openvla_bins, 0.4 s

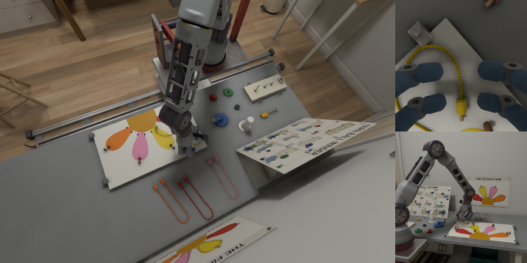R -28 54 772, 16 40 90, -25 90 -35, 32, tips 18 -24 131, 18 24 131, -18 24 131, -18 -24 130. Base. Camera 790, 9 -34 -94

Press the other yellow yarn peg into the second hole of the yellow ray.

126 129 132 126 128 130 42 128 132 128 128 124 128 128 123 128 128 133 128 128 128 128
